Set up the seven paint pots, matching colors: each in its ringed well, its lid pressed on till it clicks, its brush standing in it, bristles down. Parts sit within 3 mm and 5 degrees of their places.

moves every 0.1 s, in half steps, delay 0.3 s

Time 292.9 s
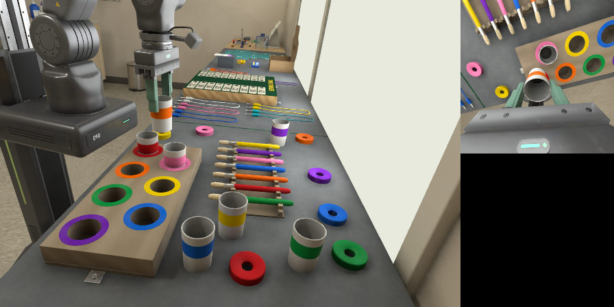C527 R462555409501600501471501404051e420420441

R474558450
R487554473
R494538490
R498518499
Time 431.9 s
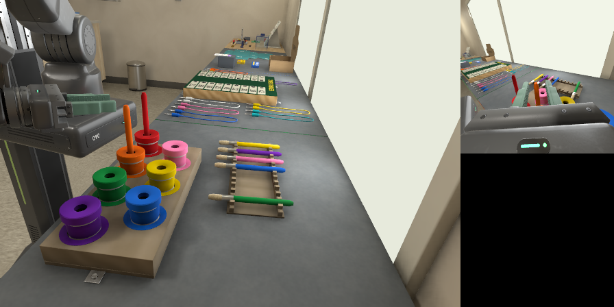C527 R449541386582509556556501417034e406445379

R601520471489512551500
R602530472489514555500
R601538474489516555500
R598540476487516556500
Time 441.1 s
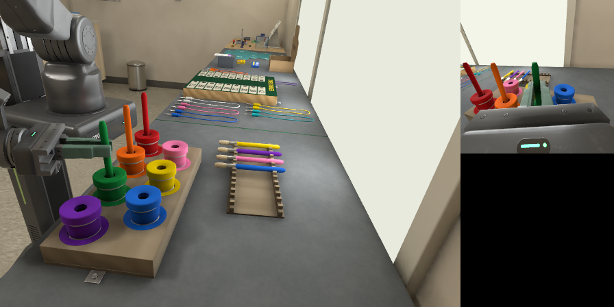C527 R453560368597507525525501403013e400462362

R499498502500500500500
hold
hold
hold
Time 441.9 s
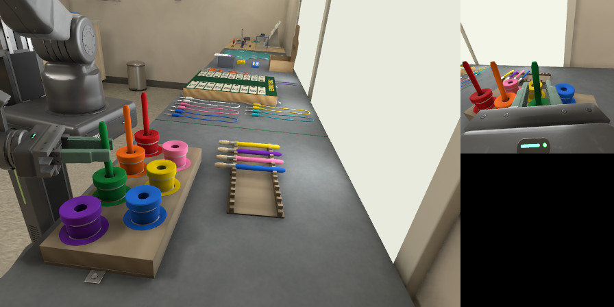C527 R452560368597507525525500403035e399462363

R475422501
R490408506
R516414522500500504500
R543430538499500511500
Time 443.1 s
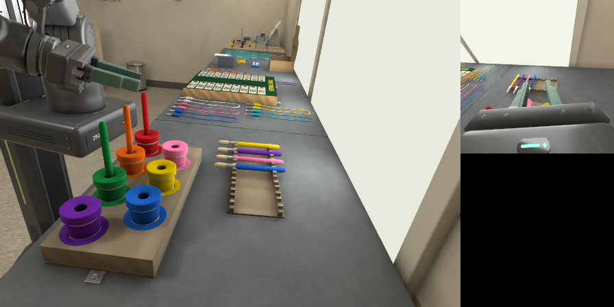C527 R468533384591535523522506403035e409425412

R573500554500502534500
R572500553500502534500
R571500555500502534500
R571498555499502533500
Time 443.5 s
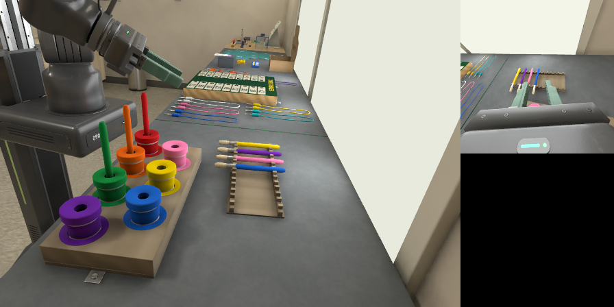C527 R484533395580557521518511402035e413420430

R572498553499504533500
R573498554499504533500
R573500554499504533500
R569504554500504534500
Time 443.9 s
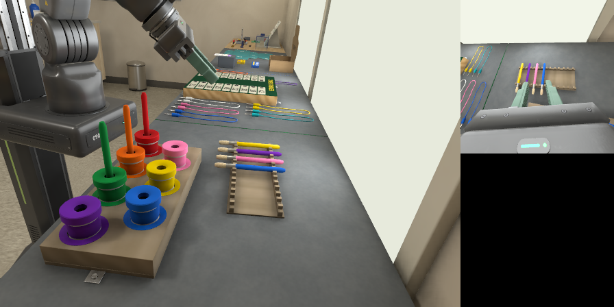C527 R500533407563575519514514402035e417419439

R565514552500504534500
R565530549500504534500
R557548546500502531500
R548564538500502531500
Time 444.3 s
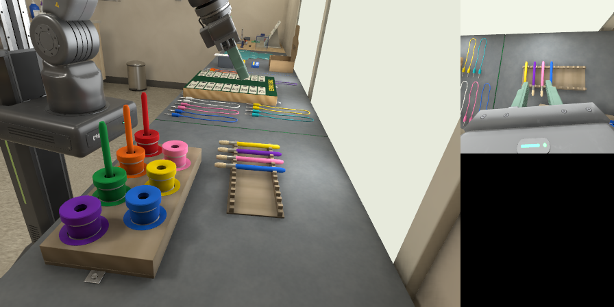C527 R515533419542589518507516402035e429422442

R534576529500502534500
R524584524500504534500
R516594517500504530500
R509600514500502527500
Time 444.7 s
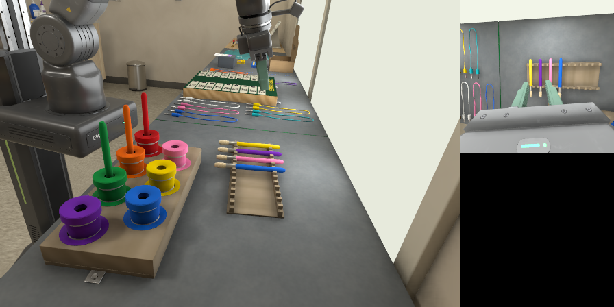C527 R527545428519597516502516401035e451431444

R505598507499500520500
R502590505499500511500
R499566502
R497540501
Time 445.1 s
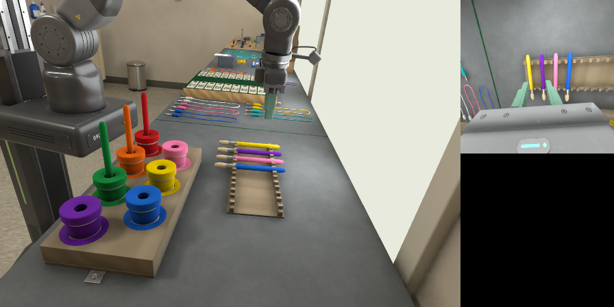C527 R531566432497599516496516401035e471446444

R498516499
hold
hold
hold
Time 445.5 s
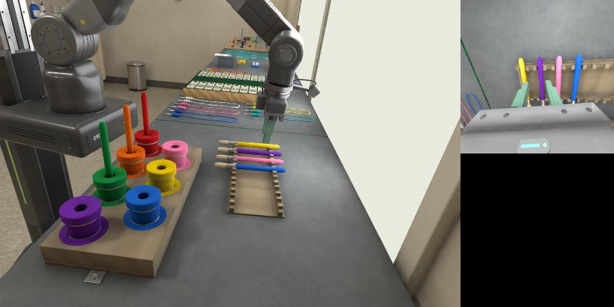C527 R531579432494599516496515401035e477451444

hold
R496498498
hold
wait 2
R496510500
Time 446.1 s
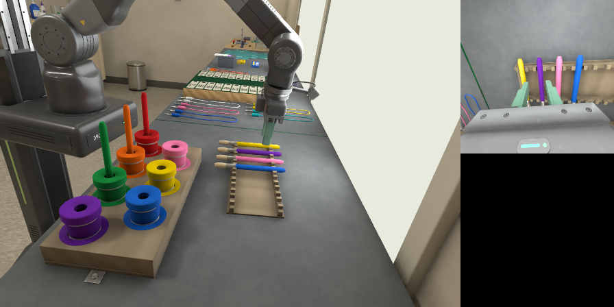C527 R531579432494599516496515401035e476451444

R496526500
R496542500
R498550499
R498542499
R498528499
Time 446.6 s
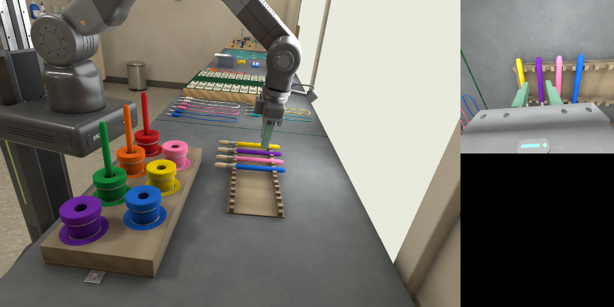C527 R531583432494599516496515401035e479454443

R497512501500500500500
hold
hold
R498498499500500500466
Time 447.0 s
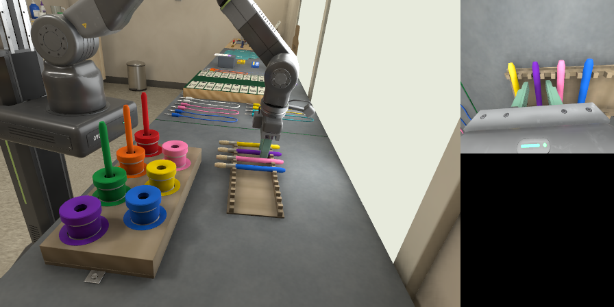C527 R530591432494599516495515401035e482458443

hold
hold
hold
hold
hold
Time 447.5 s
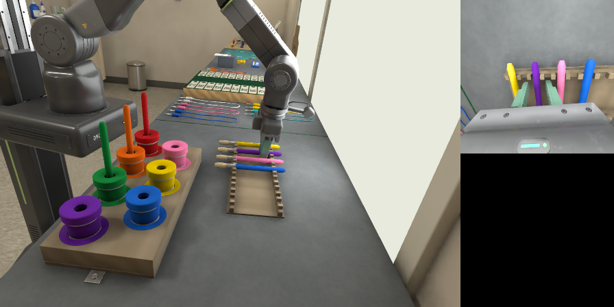C527 R530591432494599516495515401015e483458443

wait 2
R498486499
R498470499
R496444498501500498500
R496420495500500496500
R489404490501498489500
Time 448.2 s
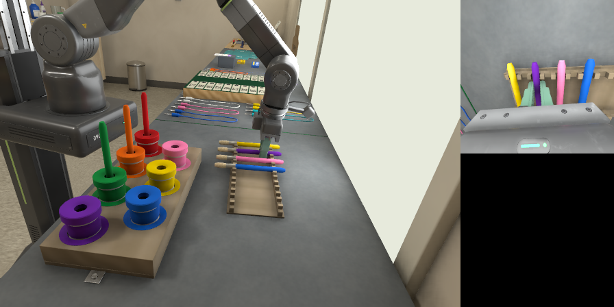C527 R530590432494599516495515401011e481457443

R482400482500498482500
R474404468500498473500
R466412457501498467500
R454426445501498462500
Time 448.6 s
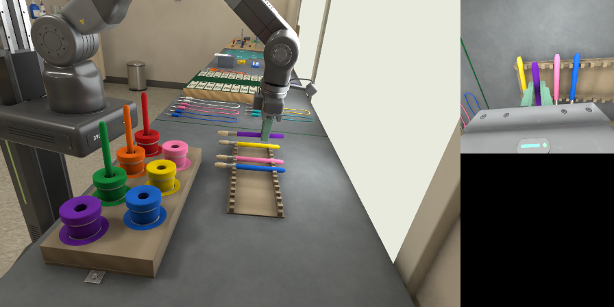C527 R529572430500599516497516401011e468443443

R445440437500498462500
R438456429500498462500
R434470427501496462500
R432478426501496462500
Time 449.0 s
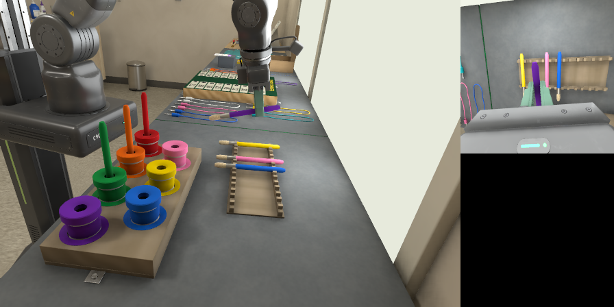C527 R521555420525595517503517401011e446429438

R432480426500498462500
R430480426500498462500
R430478426500496462500
R432478426500496462500
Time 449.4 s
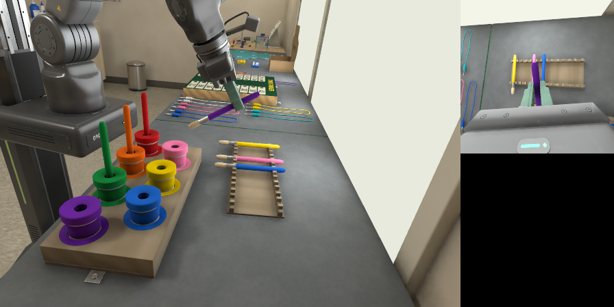C527 R507548404551584519509516402011e432424430

R432478426500496462500
R430478426500496462500
R430476426500496462500
R430476427501496462500
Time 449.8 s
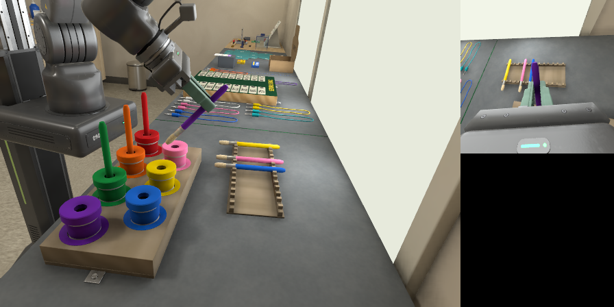C527 R492544387572566520515513402011e422425417

R430478427501496462500
R428478426501498460500
R428478426501498460500
R427482428501498464500
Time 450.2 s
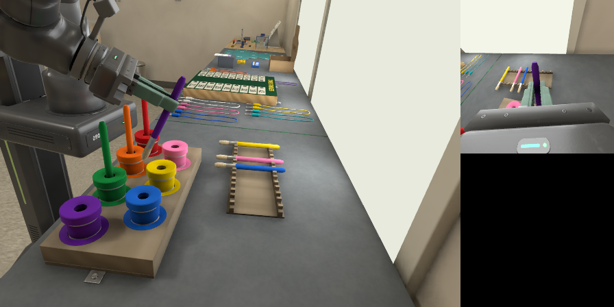C527 R477539371587543522521508403011e414431399

R429488429500498469500
R435498435501498476500
R443510445501498485500
R464520465
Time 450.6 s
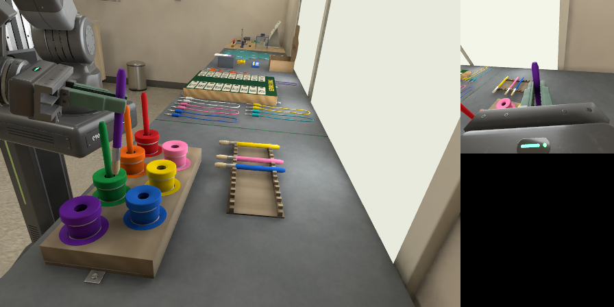C527 R461535354596517524524502403011e403442382

R483522485499500497500
R495514497
hold
hold
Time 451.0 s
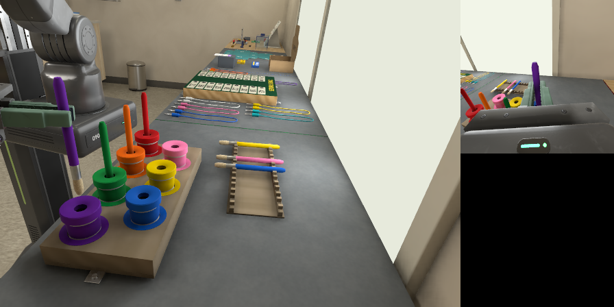C527 R450537344597507525525500403011e397450373

hold
hold
hold
R503500504
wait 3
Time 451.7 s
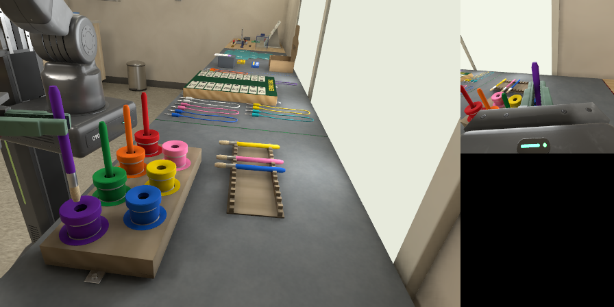C527 R450539343597507525525500403011e397450372

R501512503500500500509
R501526503
R502548501
R502562501500500500509
R501568503500500500509
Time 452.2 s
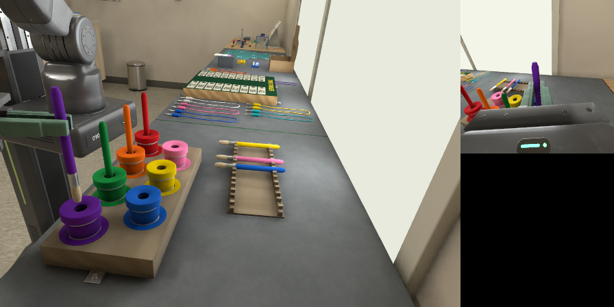C527 R450541344597507525525500403012e397452370

R499562502
R499546502
R501530503
R501516503
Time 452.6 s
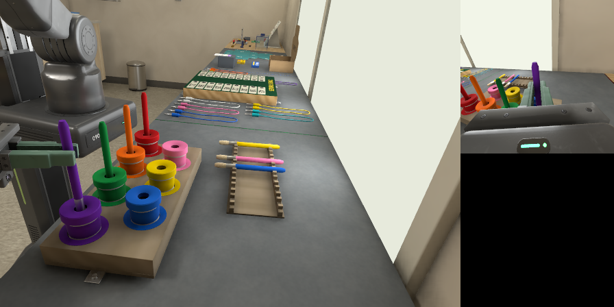C527 R450554344597507525525500403012e398463362

R500508500
hold
R501500503500500500522
R501500503
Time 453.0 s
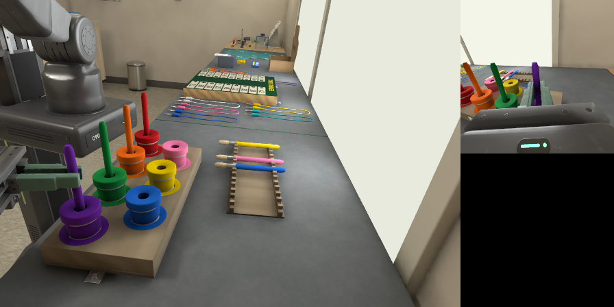C527 R450560344597507525525500403012e398466360

hold
hold
hold
hold
hold
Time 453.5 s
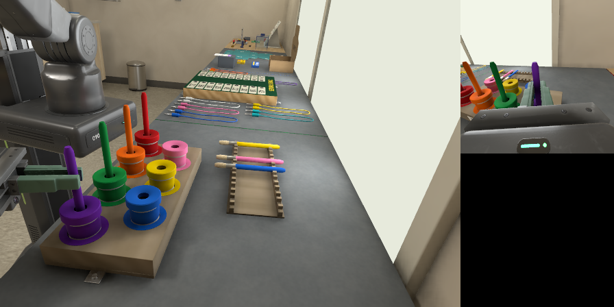C527 R450560344597507525525500403019e398466359

hold
R488496498
R475490496
R467470494
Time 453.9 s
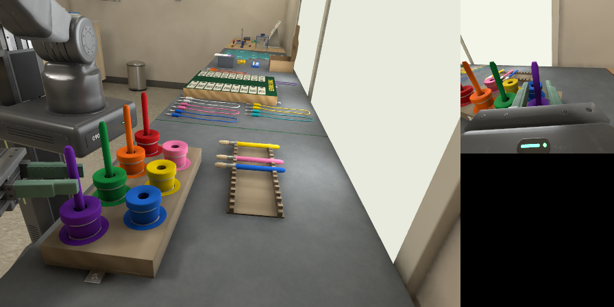C527 R450560344597507525525500403034e398466359

R467448494
R474426498
R487414504
R508422520500500504500
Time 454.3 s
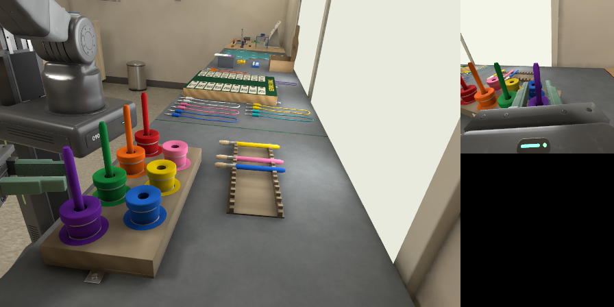C527 R445556342597507525525500403034e393462363

R532444534499500511500
R558472553498500521500
R575494564499500533500
R581510569498500544500
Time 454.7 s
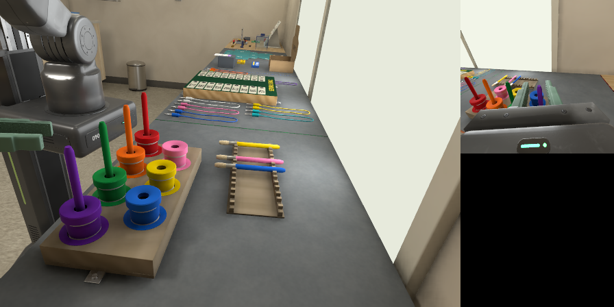C527 R444540344596510525525501403034e395448375

R581522569497502550500
R579528568496502555500
R578530567496500555500
R575528568496500555500
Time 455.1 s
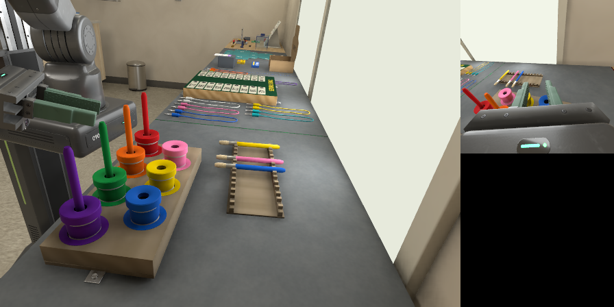C527 R460539358590535524524506403034e408434392

R573528567498500555500
R573526567498502555500
R574526566496502555500
R575524568496502552500
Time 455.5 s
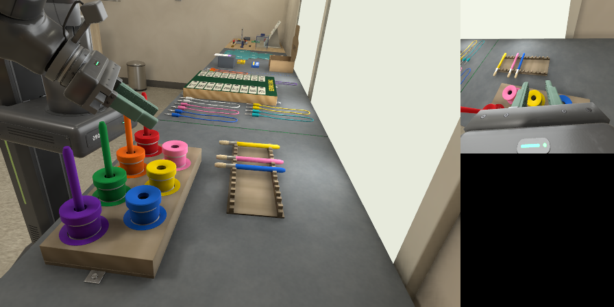C527 R477546373569569523520513403034e421427412

R573522567496502552500
R573520567497502553500
R571522568496502555500
R569522567496502555500
